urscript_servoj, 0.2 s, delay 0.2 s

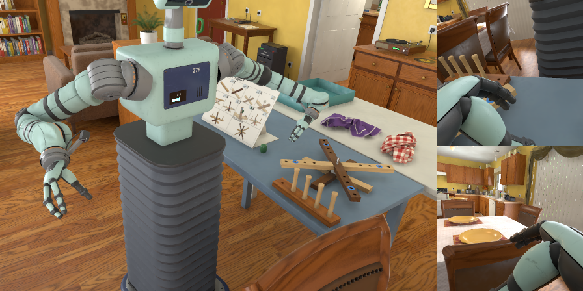R joints -47 37 41 144 47 -47 88, 271 -472 1112, 71 23 -66, 52 -81 28, 81, tips 13 -10 103, 18 89 104, 3 90 105. L joints -22 65 14 69 154 -123 -39, 145 549 924, -40 -28 -87, -56 83 -1, 52, tips 12 -7 105, 20 -71 106, 6 -72 106. Torso joints 358. Base. Camera 932 -690 1606, -63 62 -47, 68 73 5
servoj([-0.8199, 0.6379, 0.7213, 2.5067, 0.8203, -0.8286, 1.5316]) # right
rq_move(0) # right
set_thumb([0.013, -0.010, 0.103]) # right
set_index([0.018, 0.089, 0.104]) # right
set_middle([0.003, 0.090, 0.105]) # right
servoj([-0.3905, 1.1282, 0.2492, 1.2097, 2.6853, -2.1475, -0.6825]) # left
rq_move(91) # left
set_thumb([0.012, -0.007, 0.105]) # left
set_index([0.020, -0.071, 0.106]) # left
set_middle([0.006, -0.072, 0.106]) # left
set_torso([0.358])
set_base([0.000, 0.000, 0.0000])

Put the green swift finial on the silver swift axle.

servoj([-0.4221, 1.1398, 0.1899, 1.3278, 2.6627, -2.2662, -0.7832]) # left
